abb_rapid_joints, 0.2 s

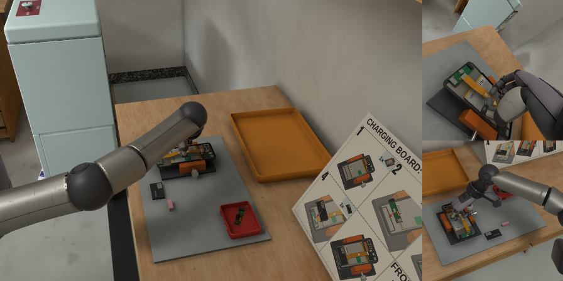R joints 111 19 73 62 -39 -67 -53, 562 40 872, 0 0 -100, 5 100 0, 1, tips 14 28 90, 16 47 91, 5 37 55, -8 35 49. Torso joints 569. Base. Camera 383 -870 1574, 22 78 -58, 96 -27 1
MoveAbsJ [110.9,19.0,73.2,61.7,-39.5,-66.7,-52.6], vmax, fine, tool0;
g_MoveTo 1.3;
Set_thumb [14.4,28.1,90.4];
Set_index [16.0,47.0,91.3];
Set_middle [5.0,36.9,55.2];
Set_ring [-8.2,35.0,49.2];
Set_torso [569.3];
Set_base [0.0,0.0,0.0];

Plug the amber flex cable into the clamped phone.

MoveAbsJ [111.3,19.0,72.7,62.4,-40.0,-66.1,-51.8], vmax, fine, tool0;
g_MoveTo 0.6;
Set_thumb [14.5,31.1,89.2];
Set_index [15.7,44.0,90.5];
Set_middle [4.9,37.0,55.1];
Set_ring [-8.2,34.5,49.5];
Set_base [0.0,0.1,0.0];
